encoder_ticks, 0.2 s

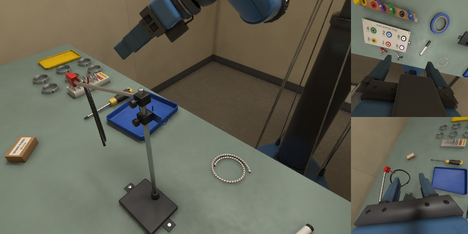R joints -4 23 97 -41 -87 -118, 651 -324 340, 46 -62 -63, -87 -44 -21, 50. L joints 0 49 65 0 -114 0, 682 216 333, 0 0 -100, 0 -100 0, 94. Torso joints 830. Camera 930 24 530, -58 -49 -65, -63 78 -1
2007,2310,3151,1587,1056,709,50,2048,2602,2788,2048,754,2048,94,830

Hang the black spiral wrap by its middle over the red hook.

2006,2310,3151,1585,1055,710,50,2048,2601,2789,2048,754,2048,94,830
